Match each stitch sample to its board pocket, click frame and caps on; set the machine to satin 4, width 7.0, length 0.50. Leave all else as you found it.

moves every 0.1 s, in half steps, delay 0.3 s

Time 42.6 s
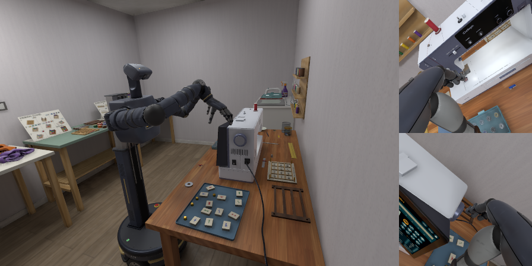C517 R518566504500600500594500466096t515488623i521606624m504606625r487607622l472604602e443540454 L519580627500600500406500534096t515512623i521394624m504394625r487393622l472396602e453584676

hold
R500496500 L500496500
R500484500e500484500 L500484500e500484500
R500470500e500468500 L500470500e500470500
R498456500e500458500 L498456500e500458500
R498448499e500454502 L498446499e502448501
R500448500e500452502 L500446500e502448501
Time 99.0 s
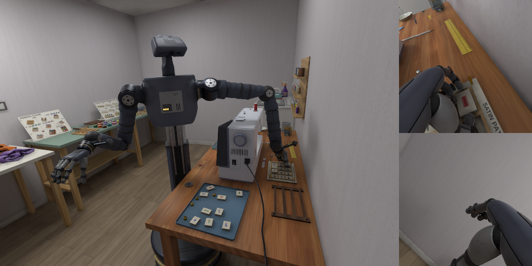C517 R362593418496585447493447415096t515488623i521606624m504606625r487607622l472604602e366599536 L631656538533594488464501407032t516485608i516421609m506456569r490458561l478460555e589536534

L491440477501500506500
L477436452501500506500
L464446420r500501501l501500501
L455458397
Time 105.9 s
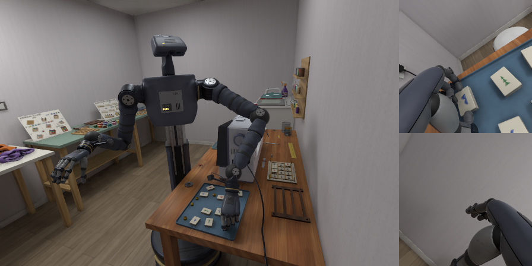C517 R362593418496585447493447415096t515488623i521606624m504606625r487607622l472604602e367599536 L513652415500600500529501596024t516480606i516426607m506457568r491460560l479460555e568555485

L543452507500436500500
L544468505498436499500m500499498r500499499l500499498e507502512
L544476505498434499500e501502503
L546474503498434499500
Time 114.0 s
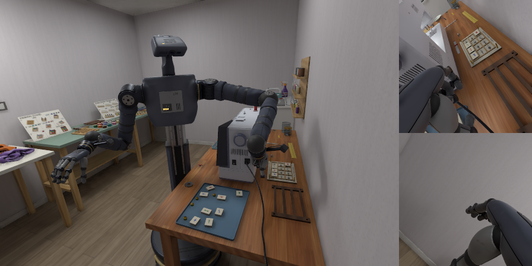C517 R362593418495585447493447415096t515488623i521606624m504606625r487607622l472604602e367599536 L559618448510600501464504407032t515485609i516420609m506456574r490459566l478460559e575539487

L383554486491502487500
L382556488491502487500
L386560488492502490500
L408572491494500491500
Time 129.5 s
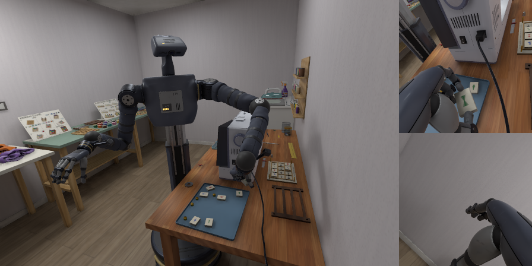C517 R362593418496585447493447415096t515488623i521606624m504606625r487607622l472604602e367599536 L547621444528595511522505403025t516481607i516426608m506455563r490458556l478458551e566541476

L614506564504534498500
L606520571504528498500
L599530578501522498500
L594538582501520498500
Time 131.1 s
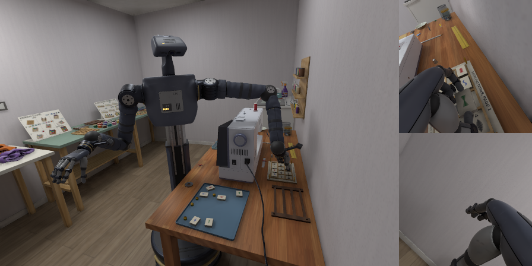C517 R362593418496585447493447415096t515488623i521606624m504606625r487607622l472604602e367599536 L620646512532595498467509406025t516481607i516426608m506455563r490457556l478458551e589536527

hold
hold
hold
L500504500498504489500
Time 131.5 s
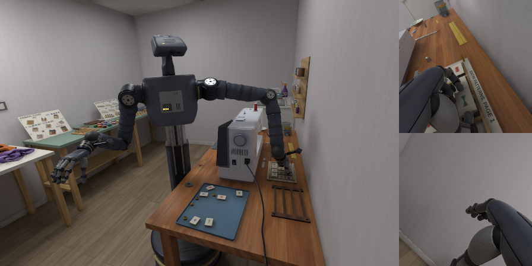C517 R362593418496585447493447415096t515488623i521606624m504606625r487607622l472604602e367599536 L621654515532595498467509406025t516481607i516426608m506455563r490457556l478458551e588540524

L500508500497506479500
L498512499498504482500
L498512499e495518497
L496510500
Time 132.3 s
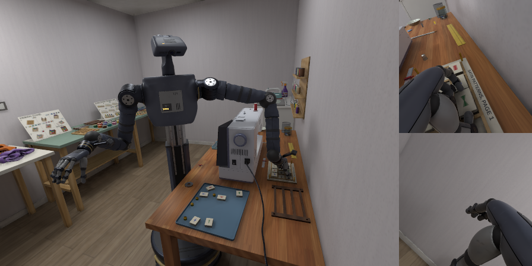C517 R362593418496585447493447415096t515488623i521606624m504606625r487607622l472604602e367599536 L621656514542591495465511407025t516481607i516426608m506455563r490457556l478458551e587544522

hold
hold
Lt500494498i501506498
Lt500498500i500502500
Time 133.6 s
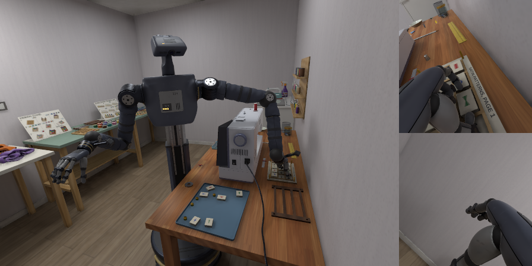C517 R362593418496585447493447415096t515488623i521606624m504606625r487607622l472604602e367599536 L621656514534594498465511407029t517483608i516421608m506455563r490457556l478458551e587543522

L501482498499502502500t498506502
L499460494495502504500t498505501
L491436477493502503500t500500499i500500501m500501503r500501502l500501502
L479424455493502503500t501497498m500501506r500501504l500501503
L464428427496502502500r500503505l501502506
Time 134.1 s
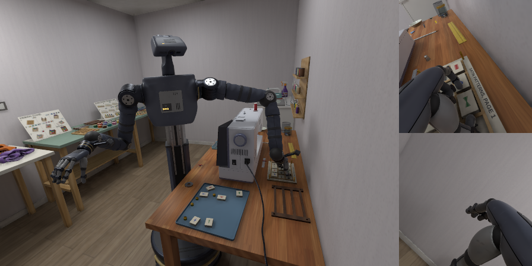C517 R362594418496585447493447415096t515488623i521606624m504606625r487607622l472604602e367599536 L621653514532595497465509407035t515488610i516421608m506455563r490457556l478458551e589539526

L454438406m500500506r500501506l501501503
L448446395m500500506r500500504l500500502
L447448394500502500500r500499503l500500502
L442452394r500500502
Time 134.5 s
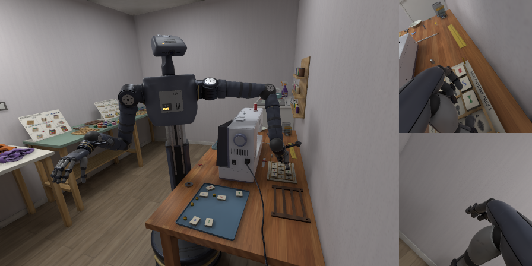C517 R362593418496585447493447415096t515488623i521606624m504606625r487607622l472604602e367599536 L615639503530595493463505407032t516486609i516421609m506456568r490459561l478460555e590533529

L438454396500502500500m500500501r500500502e489506431
L433460397500504500500l500500502
L431462396500506500500r500501501
L429468400502508501500
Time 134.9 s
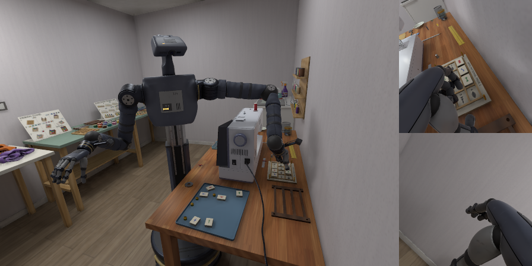C517 R362593418495585447493447415096t515488623i521606624m504606625r487607622l472604602e367599536 L605629483530595492462505407032t516485608i516421609m506456574r490459564l478460557e589535522

L428470401501508503500l501501501
L426472400499508502500
L423474402499508502500
L414478409501510503500
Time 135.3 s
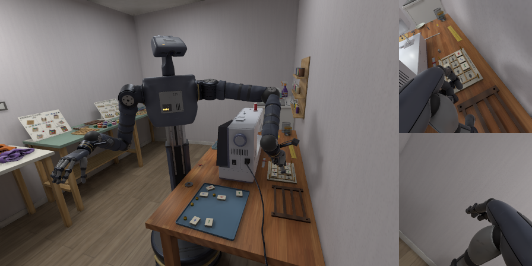C517 R362593418496585447493447415096t515488623i521606624m504606625r487607622l472604602e366599536 L589620458529595492458505409032t516485608i516421609m506456574r490460566l478460559e583537501

L404486424501514503500e445496419
L392500454501520503500e449490431
L384512487501524503500e455486445
L388528526501526506500e468500465
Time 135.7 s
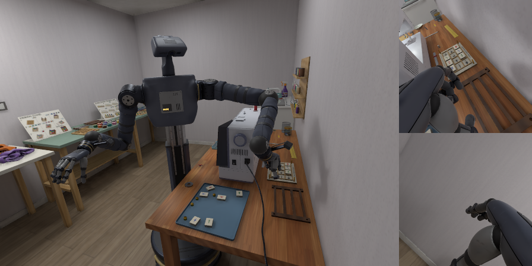C517 R362593418495585447493447415096t515488623i521606624m504606625r487607622l472604602e366599536 L574615440527596490453504412032t516485608i516421609m506456574r490460566l479461560e576538488

L399538554503526507500e479514481
L411548576503524507500
L418550583503522507500
L420548584501522506500
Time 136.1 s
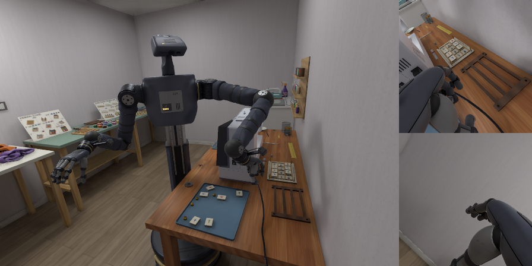C517 R362594418496585447493447415096t515488623i521606624m504606625r487607622l472604602e367599536 L547619437522597486437503422032t516485608i516421609m506456574r490460566l479461560e565538475

L419548586502524504500
L419550586504524505500
L420550587504522505500
L421548585504522505500
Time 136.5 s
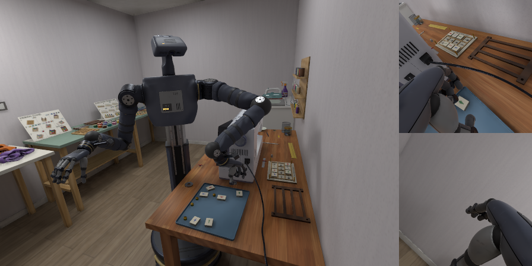C517 R362593418496585447493447415096t515488623i521606624m504606625r487607622l472604602e367599536 L529629455516597484425502434032t516485608i516421609m506456574r490460566l479461560e561546473

L421548585504524505500
L425548580504522505500
L433546571503518502500
L455548547502512501500
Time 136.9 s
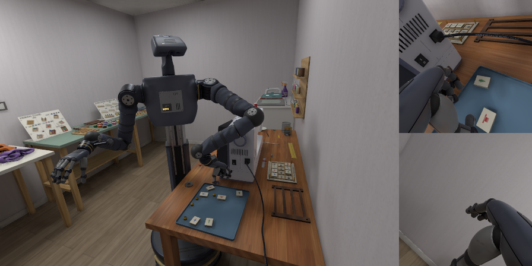C517 R362593418496585447493447415096t515488623i521606624m504606625r487607622l472604602e367599536 L511640473510598485414501449032t516485608i516421609m506456574r490460566l479461560e549559471

L478548524502508501500
L495532508
L499512502
hold
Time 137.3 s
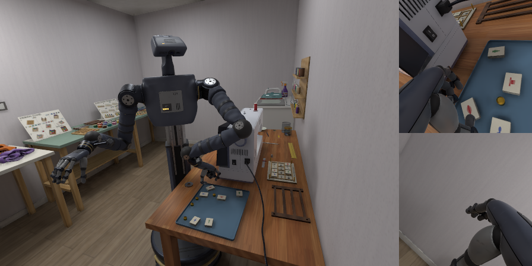C517 R362593418496585447493447415096t515488623i521606624m504606625r487607622l472604602e367599536 L500649485508599485409501458032t516485608i516421609m506456574r490460566l479461560e540569471

hold
L501510503501498503500
L502520504
L502524504
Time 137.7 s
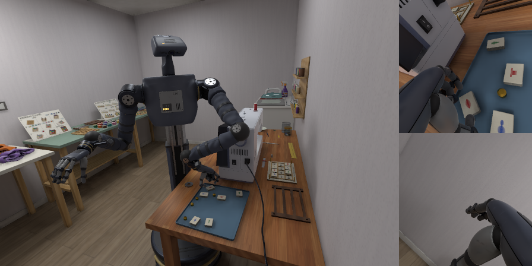C517 R362593418496585447493447415096t515488623i521606624m504606625r487607622l472604602e367599536 L499653486507599486408501460032t516485608i516421609m506456574r490460566l479461560e538571472

L500520500
L500514500
L500508500
hold
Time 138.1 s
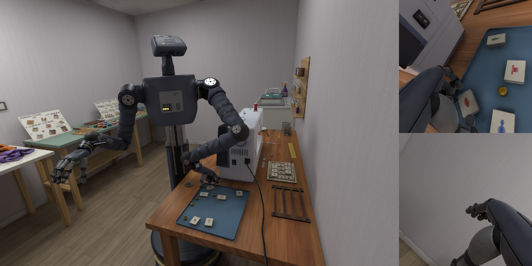C517 R362593418496585447493447415096t515488623i521606624m504606625r487607622l472604602e367599536 L499657487506599486409500459032t516485608i516421609m506456574r490460566l479461560e538573473

hold
hold
Lt501495498i501505499
L500500500
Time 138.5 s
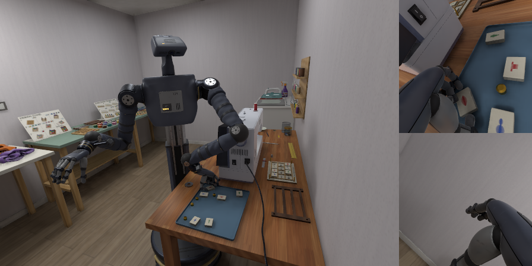C517 R362593418496585447493447415096t515488623i521606624m504606625r487607622l472604602e367599536 L499659487506599486409500459032t516485608i516421609m506456574r490460566l479461560e537573473

Lt500496498
Lt500497500
Lt500498499i500503499l500500499
Lt500495499i500506498m500500497r500500497l500500497
Lt500493498i501508497l501500497
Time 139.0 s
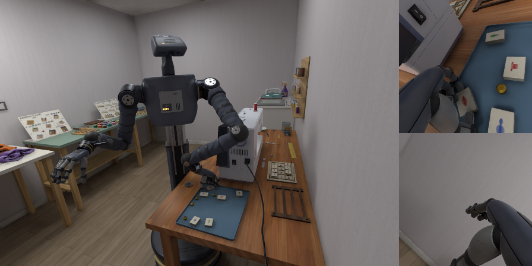C517 R362593418496585447493447415096t515488623i521606624m504606625r487607622l472604602e367599536 L499659487506599486409500459026t516481607i517425608m506456574r490460566l479461560e537573473

Lm500500497r500500497
L500488500t501492498i501508498m500500497r500500497l501499497
L500466500m500500497r500500497
L512446489500496500500m500500497r500500497l500500498
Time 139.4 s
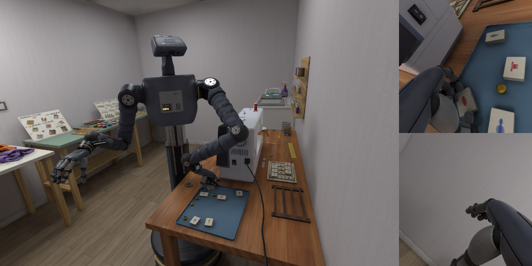C517 R362593418496585447493447415096t515488623i521606624m504606625r487607622l472604602e367599536 L499659487506599486409500459024t516480606i516426607m506456571r490460563l479461557e537573473

L531434467501490498500m500500497r500500497l500500498
L553432444501484498500
L570440424502480497500m500500497r500499498l500499498
L579448415502476497500
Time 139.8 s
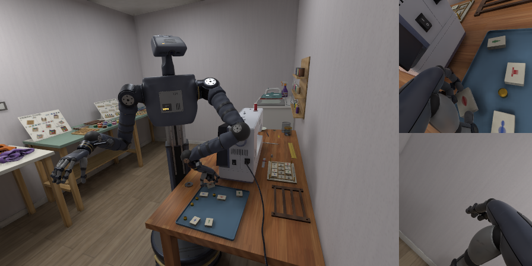C517 R362593418496585447493447415096t515488623i521606624m504606625r487607622l472604602e367599536 L501650485506599486410500457024t517480607i516426607m506456568r490460560l479460554e543567471

L581450412502476497500
L581450412501476498500m500499498r499499499l500499499
L581450412499476497500
L581450414500476496500
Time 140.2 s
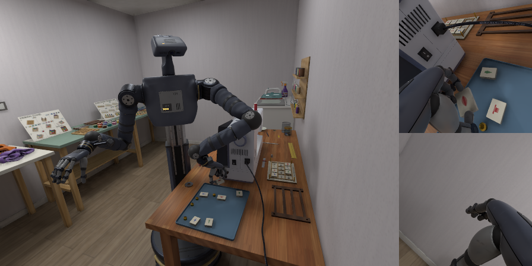C517 R362593418496585447493447415096t515488623i521606624m504606625r487607622l472604602e367599536 L516638469510599489417502444024t517480607i516426607m506456564r491460558l479459552e557553472

L581448414502476497500t500492498r500499499
L584448414502474497500
L587450416502474497500
L596456433501474498500
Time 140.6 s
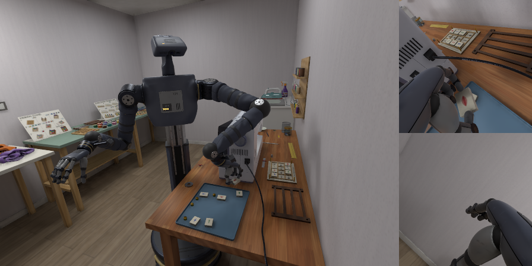C517 R362593418496585447493447415096t515488623i521606624m504606625r487607622l472604602e367599536 L533627451513599492429504430025t517480607i516426607m506455563r490459557l478459551e564542475

L607462460501474498500r500498499
L614474497502474497500e531478529
L610492540502478497500e543484547
L597510575501482498500e555490569
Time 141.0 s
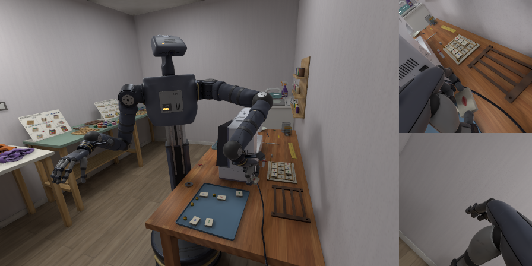C517 R362594418496585447493447415096t515488623i521606624m504606625r487607622l472604602e367599536 L553617435515599497444506418025t517480607i516426607m506455563r490458556l478459551e567536476

L580522597501488498500e556494579
L570526605501490498500
L564528608501492498500
L564532608501492498500
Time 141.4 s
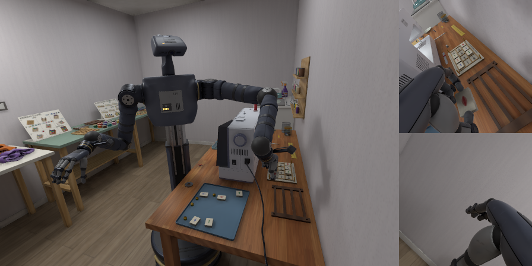C517 R362594418496585447493447415096t515488623i521606624m504606625r487607622l472604602e367599536 L575616445517599501457508410025t517480607i516426607m506455563r490457556l478459551e578534490

L565534606500492500500
L567540603500492500500
L569548597
L570556590503496499500
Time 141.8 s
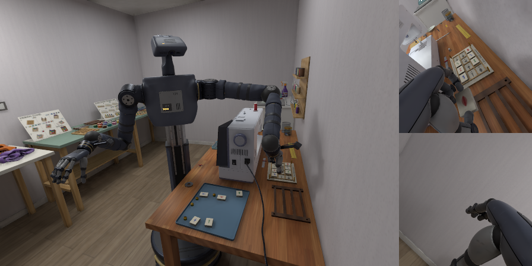C517 R362593418496585447493447415096t515488623i521606624m504606625r487607622l472604602e367599536 L589623468518598502463509408025t517480607i516426607m506455563r490457556l478459551e586533508

L571564586
L567570577
L563572569
L546570551
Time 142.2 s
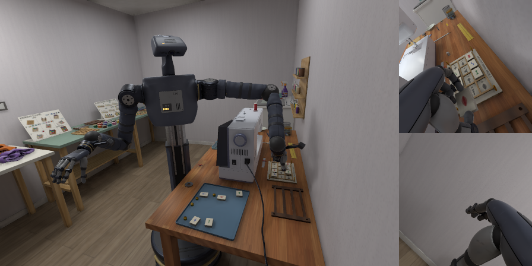C517 R362593418496585447493447415096t515488623i521606624m504606625r487607622l472604602e367599536 L602632487518598503466509406025t517480607i516426607m506455563r490457556l478459551e588534518

L525564528
L508546510
L500520500
hold
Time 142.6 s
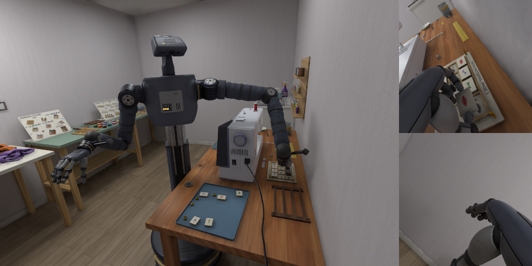C517 R362593418496585447493447415096t515488623i521606624m504606625r487607622l472604602e367599536 L616649502518598504467510406025t517480607i516426607m506455563r490457556l478459551e587540518

hold
hold
hold
hold
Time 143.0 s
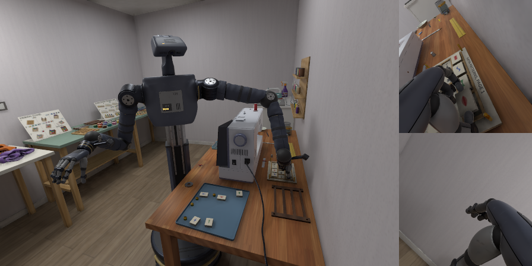C517 R362593418496585447493447415096t515488623i521606624m504606625r487607622l472604602e367599536 L616653502518598504466510406025t517480607i516426607m506455563r490457556l478459551e587542517

hold
hold
L502504501493502488500e500496500
L503508499487504480500
L501512498491504485500
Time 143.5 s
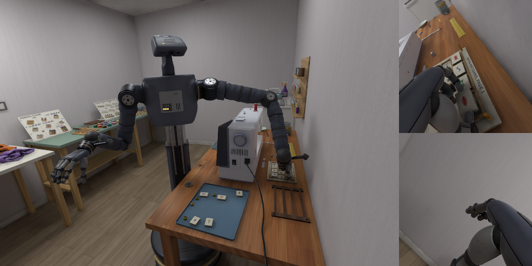C517 R362593418496585447493447415096t515488623i521606624m504606625r487607622l472604602e367599536 L616653502518598504466510406025t517480607i516426607m506455563r490457556l478459551e587542517

L499512502
L496508500
L495504497
L497504498503500509500
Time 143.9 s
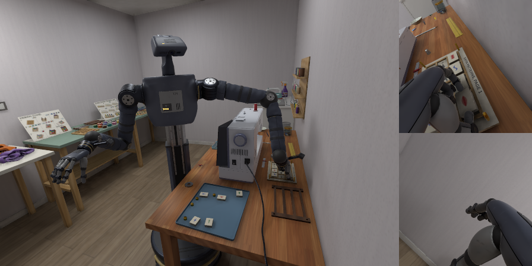C517 R362593418496585447493447415096t515488623i521606624m504606625r487607622l472604602e367599536 L617655502527596498465508407025t517480607i516426607m506455563r490457556l478459551e586543516

L501502498505498518500
L501502498505498515500
hold
L500500500
